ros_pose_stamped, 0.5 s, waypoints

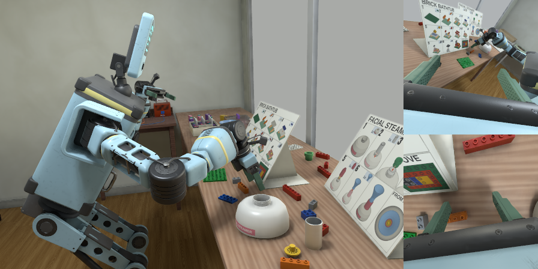R 590 -293 47, 38 4 -93, 12 -99 0, 79. L 313 309 307, 53 -82 -22, -78 -57 24, 110. Base. Camera 284 -1263 478, 13 96 -24, 99 -15 -7
right_pose: {position: {x: 0.5903, y: -0.2930, z: 0.0474}, orientation: {x: -0.979, y: -0.061, z: -0.193, w: 0.010}}
right_gripper: {position: 0.0790}
left_pose: {position: {x: 0.3130, y: 0.3093, z: 0.3070}, orientation: {x: 0.727, y: -0.283, z: 0.508, w: 0.365}}
left_gripper: {position: 0.1100}
base: {forward: 0.0000, left: 0.0000, turn_left: 0.000}

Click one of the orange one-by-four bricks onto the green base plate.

right_pose: {position: {x: 0.5667, y: -0.2595, z: 0.0646}, orientation: {x: -0.979, y: -0.066, z: -0.194, w: 0.014}}
base: {forward: -0.0003, left: 0.0003, turn_left: 0.000}
